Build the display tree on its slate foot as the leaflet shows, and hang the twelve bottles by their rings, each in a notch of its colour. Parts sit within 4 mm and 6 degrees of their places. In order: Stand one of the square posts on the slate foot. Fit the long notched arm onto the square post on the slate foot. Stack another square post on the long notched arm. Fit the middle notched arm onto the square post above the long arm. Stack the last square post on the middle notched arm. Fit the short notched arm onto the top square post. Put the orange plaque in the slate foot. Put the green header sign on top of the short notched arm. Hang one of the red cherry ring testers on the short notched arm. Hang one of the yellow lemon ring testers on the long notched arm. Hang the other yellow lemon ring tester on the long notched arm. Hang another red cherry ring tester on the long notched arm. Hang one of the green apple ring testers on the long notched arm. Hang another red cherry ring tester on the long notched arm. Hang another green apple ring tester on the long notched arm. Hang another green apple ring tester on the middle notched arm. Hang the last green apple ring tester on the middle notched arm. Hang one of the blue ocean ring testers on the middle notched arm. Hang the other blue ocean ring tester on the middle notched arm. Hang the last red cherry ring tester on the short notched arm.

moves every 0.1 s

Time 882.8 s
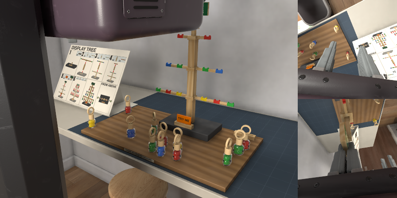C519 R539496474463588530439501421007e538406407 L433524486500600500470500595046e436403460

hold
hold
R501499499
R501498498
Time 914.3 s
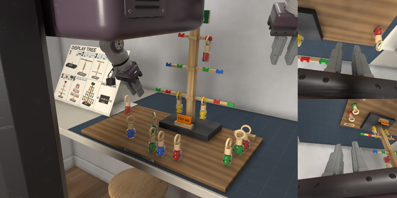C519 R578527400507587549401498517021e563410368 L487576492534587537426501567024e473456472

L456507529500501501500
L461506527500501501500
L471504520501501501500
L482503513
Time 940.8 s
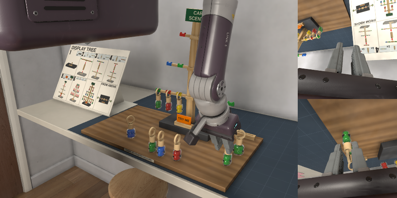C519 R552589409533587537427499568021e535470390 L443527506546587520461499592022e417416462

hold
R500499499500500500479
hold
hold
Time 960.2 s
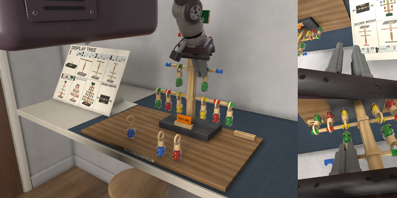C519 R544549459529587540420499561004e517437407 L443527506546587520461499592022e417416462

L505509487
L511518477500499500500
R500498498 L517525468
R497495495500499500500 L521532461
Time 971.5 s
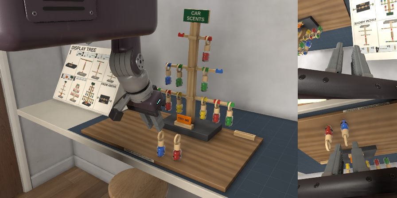C519 R505578421529587540420499560021e488459406 L444527507546587520461500592022e418416463

R501499498 L502498497
hold
R501500498
hold
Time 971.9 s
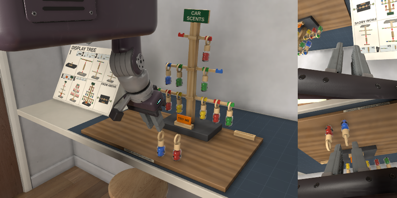C519 R505578421529587540420499560021e488459406 L444527507546587520461500592022e418416462

hold
R500504498
R501510498
R501517499
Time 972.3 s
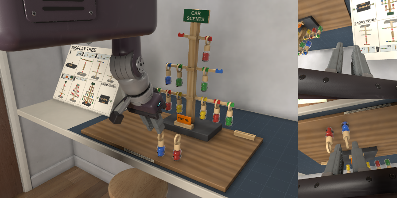C519 R505580421529587540420499560021e488462407 L444527507546587520461500592022e418416462

R500522499
R500519498
R500512498
R500506499
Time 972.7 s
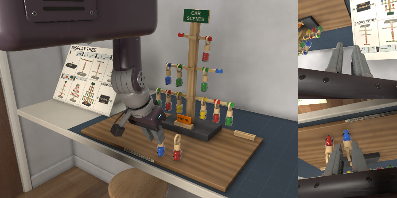C519 R506588421529587540420499560021e488470406 L444527507546587520461500592022e418416462

hold
hold
hold
R500499499500500500479
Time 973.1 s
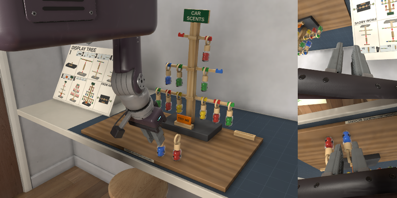C519 R505589421529587540420499560021e488470406 L444527507546587520461500592022e418416462

hold
hold
hold
R500495498
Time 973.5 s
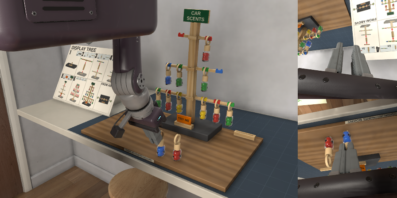C519 R505588421529587540420499560004e488470406 L444527507546587520461500592022e418416462

R500489499
R504482501
R511478504
R522475510
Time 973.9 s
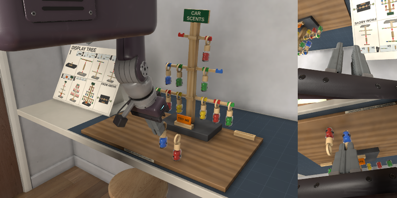C519 R508581422528587540420499560004e491464407 L444527507546587520461500592022e418416462

R533474516
R541472521
R545471523
R546470523500501499500
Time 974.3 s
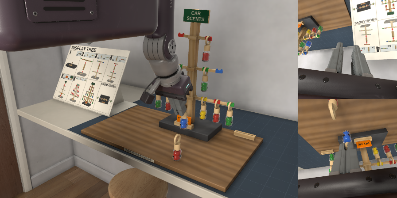C519 R526569432528587540420498560004e507451406 L444527507546587520461500592022e418416462

R546469523
R546468524
R547468524
R545471522500501500500
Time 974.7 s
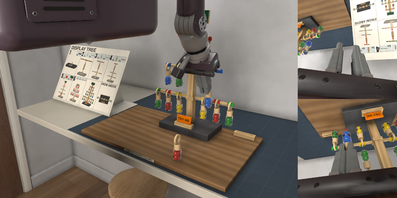C519 R546555442529587540420499560004e520440402 L444527507546587520461500592022e418416462

R541473520
R533477516
R522484511
R512491505
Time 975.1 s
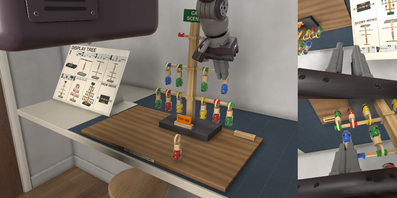C519 R559547448529587539421499561004e527435399 L444527507546587520461500592022e418416462

hold
hold
hold
hold
R497500500
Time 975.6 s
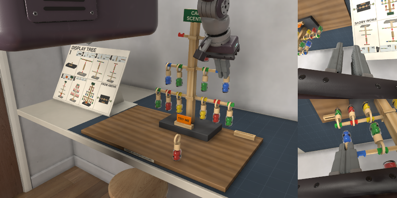C519 R559547449529587540421499561004e527435399 L444527507546587520461500592022e418416462

R494499502501501500500
R491499504
R489499506
R490499506
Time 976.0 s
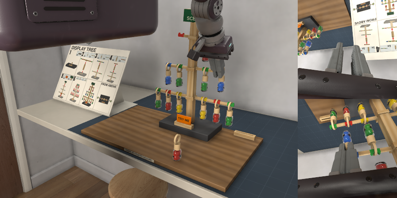C519 R555547451530587540421499562004e525435401 L444527507546587520461500592022e418416462

R493500505
R496504502
R499506500
R500504498
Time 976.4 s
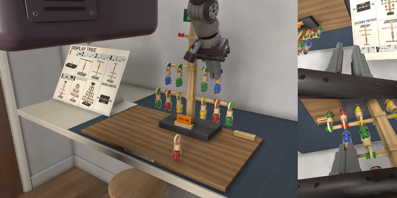C519 R553549453529587540421499561004e523437402 L444527507546587520461500592022e418416462

hold
hold
hold
R500500499500500500519
hold
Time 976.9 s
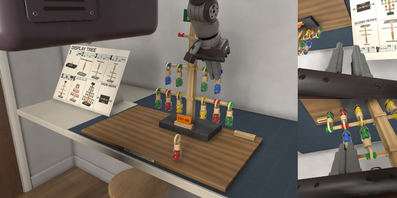C519 R553549453529587540421499561018e524437403 L444527507546587520461500592022e418416462

hold
hold
R500498497
R496496493
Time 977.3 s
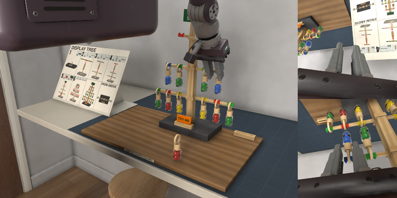C519 R553549453529587540421499561023e523437402 L444527507546587520461500592022e418416462

R491495487
R483497478
R476501470
R471512465
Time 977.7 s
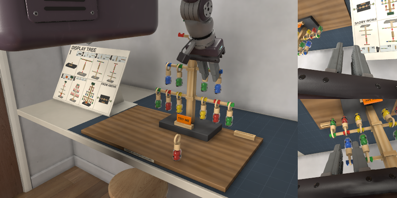C519 R547548444530587540421499562023e520433400 L444527507546587520461500592022e418416462

R467524463
R464532462
R464533462
R463534460
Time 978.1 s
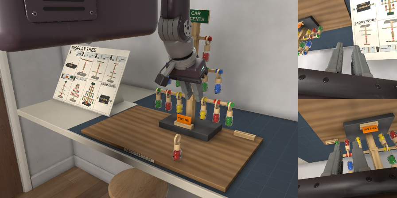C519 R532561429530587540421499562023e513442402 L444527507546587520461500592022e418416462

R463533460
R465530462
R469527466
R478519475
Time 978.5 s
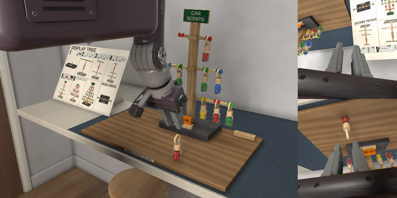C519 R517574414530587540421499562023e501457404 L444527507546587520461500592022e418416462

R487512484
R494505492
hold
hold
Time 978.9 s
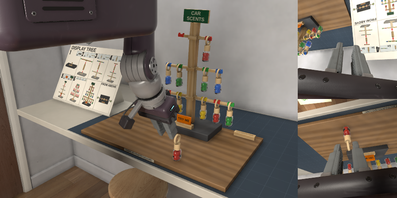C519 R513578410530587540421499562023e497461404 L444527507546587520461500592022e418416462

hold
R502505501
R505511504499499500500
R507517507
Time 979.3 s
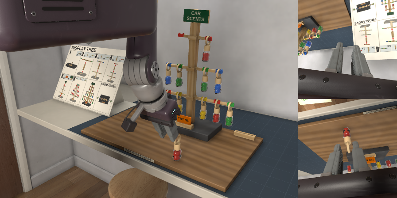C519 R515581412529587539421499561023e499463404 L444527507546587520461500592022e418416462

R508521508
R507519507
R505513505
R502506502
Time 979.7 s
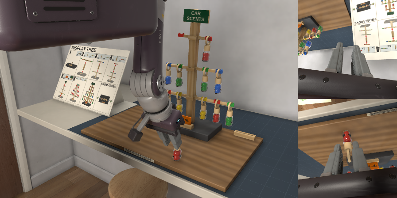C519 R517589415529587539421499561023e502470404 L444527507546587520461500592022e418416462

hold
hold
hold
R501500499501500500477
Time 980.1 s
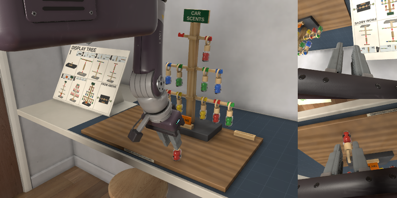C519 R517589415529587539421499561023e502471404 L444527507546587520461500592022e418416462

hold
R500499499500500500500
R500499499
R500498499
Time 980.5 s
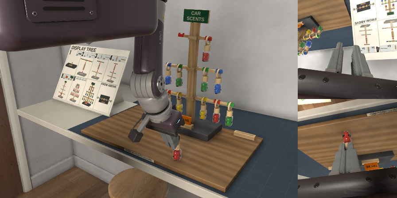C519 R517589415529587539421499561004e502471404 L444527507546587520461500592022e418416462

R500492498
R500483499
R499470503
R497460508
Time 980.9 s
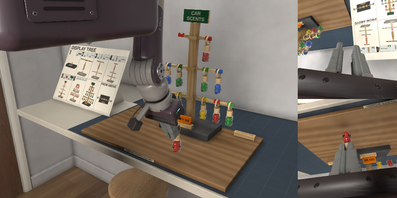C519 R517579416529587539421499561004e502464405 L444527507546587520461500592022e418416462

R493459519
R490463532
R486465544
R484465550
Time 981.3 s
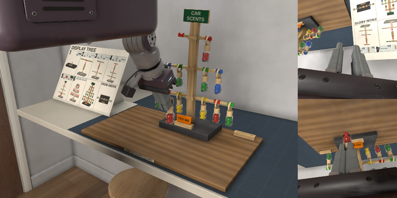C519 R512563431529587539421499561004e496446406 L444527507546587520461500592022e418416462

R483465552
R482466551
R482465551
R483465551
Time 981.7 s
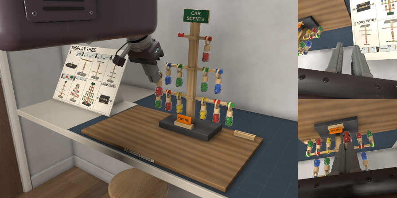C519 R504549454529587539421499561004e489434408 L444527507546587520461500592022e418416462

R489464549
R496463545
R510461538
R523460530
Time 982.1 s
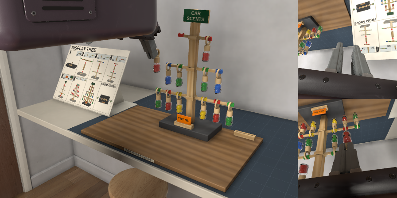C519 R505533472528587540420498561004e489426411 L444527507546587520461500592022e418416462

R533463521500500500500
R537468513
R530476507
R519484503
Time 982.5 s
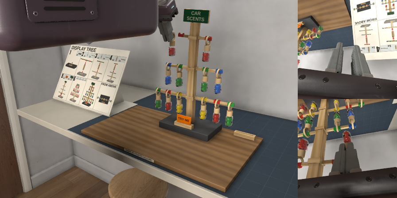C519 R518521478528587541420498560004e497420408 L444527507546587520461500592022e418416462

R508492500
R502497499
hold
hold
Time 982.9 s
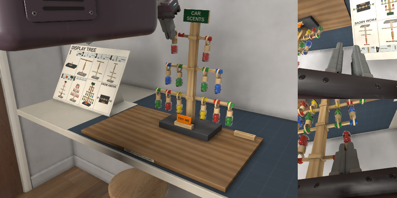C519 R519519479529587541420498561004e499419408 L444527507546587520461500592022e418416462

hold
hold
hold
R500499497
hold
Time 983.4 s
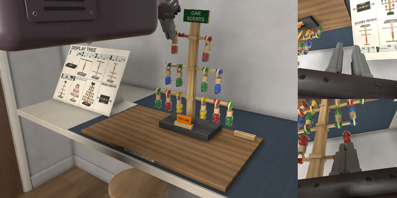C519 R519520479529587541420498561004e499419408 L444527507546587520461500592022e418416462

hold
hold
R504499496
R506499495501500500500
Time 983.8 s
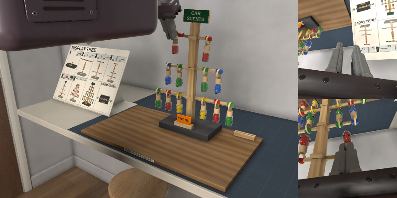C519 R520520478529587541420498560004e499419408 L444527507546587520461500592022e418416462

R508500493
R509500491
R509500491
R507500492
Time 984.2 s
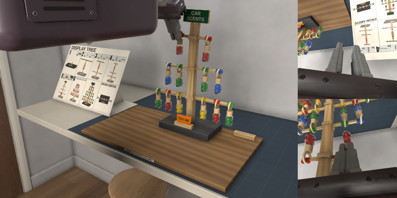C519 R524520475529586541420498560004e501418407 L444527507546587520461500592022e418416462

R504503495
R501506498
R500505500501500499500
hold
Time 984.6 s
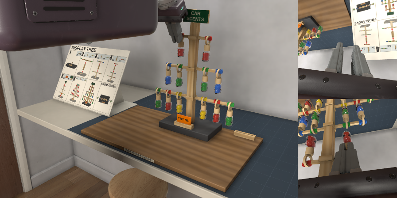C519 R524522475529586541420498561004e502419407 L444527507546587520461500592022e418416462

R500499498
hold
hold
hold
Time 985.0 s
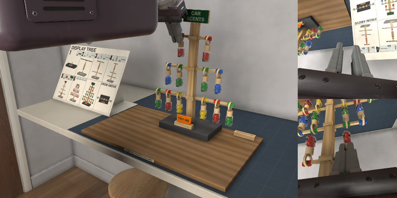C519 R525522475529586542420498561004e502419407 L444527507546587520461500592022e418416462

R500499498500500500517
hold
hold
hold
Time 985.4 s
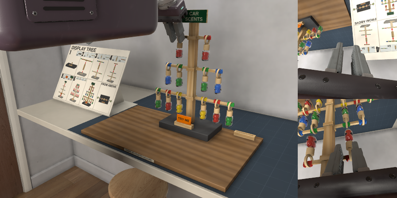C519 R524522475529586542420498561021e502419407 L444527507546587520461500592022e418416462

R499499497
R496497492
R490493485
R481488474
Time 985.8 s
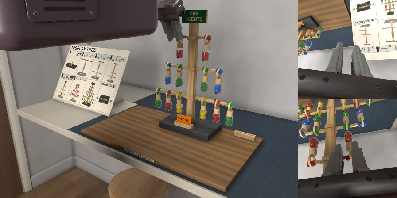C519 R521520471529586541420498561021e500417406 L444527507546587520461500592022e418416462

R473485463
R469484458
R471485459500500500500
R479489469500500500500
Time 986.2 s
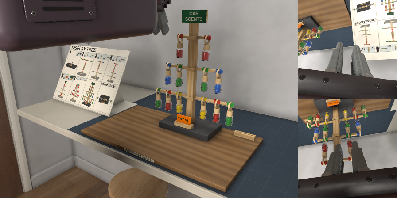C519 R509514455529586542420498560021e493406396 L444527506546587520461500592022e418416462

R488494480
R495498490
hold
hold
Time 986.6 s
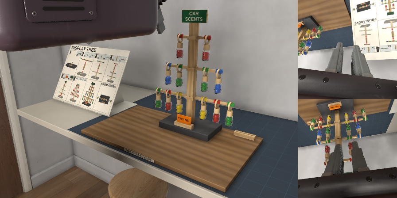C519 R507513452529586541420498560021e491404393 L444527507546587520461500592022e418416462

L500498498
hold
hold
R500499498
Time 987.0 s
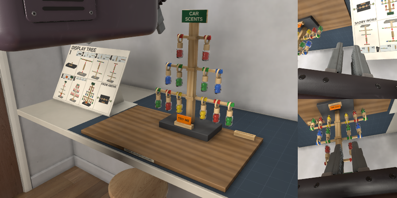C519 R506513452529586541420498561021e491404393 L444527507546587520461500592022e418416462

R499499498
hold
hold
hold
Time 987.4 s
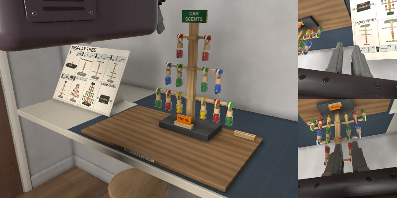C519 R506513452529586541420498561021e490404393 L444527507546587520461500592022e418416462

hold
hold
hold
hold
